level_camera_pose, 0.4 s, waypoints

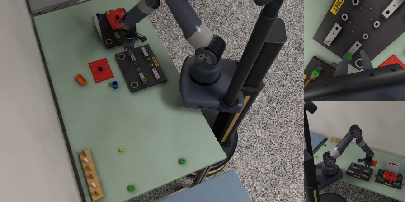R -121 1237 1031, 0 100 0, -18 0 -98, 34. Base. Camera 2134, 0 87 50, 100 1 0
R470809508500600500482500402034 B500500500

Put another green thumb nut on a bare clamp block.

R476809484500600500525500403034
